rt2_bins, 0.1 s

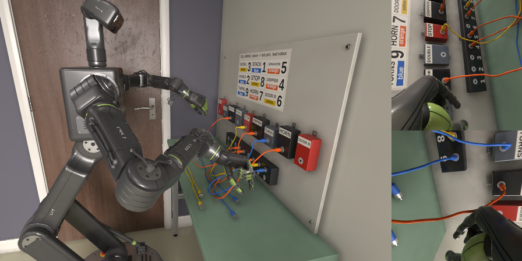R 486 -338 122, 20 -68 -71, 98 19 9, 11, tips 15 28 125, 15 65 125, 7 43 74, -10 40 66, -22 39 60. L 507 270 237, 50 41 -76, -64 77 0, 11, tips 15 -28 124, 15 -65 126, 6 -44 74, -10 -40 66, -21 -39 60. Base. Camera 176 -890 497, 23 93 -29, 97 -24 2

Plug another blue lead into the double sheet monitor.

0 129 130 121 127 128 130 226 128 128 128 128 128 128 128 128 128 128 128 128 128 128 128 126 135 126 128 126 140 225 128 128 128 128 128 128 128 128 128 128 128 128 128 128 128 128 128 128
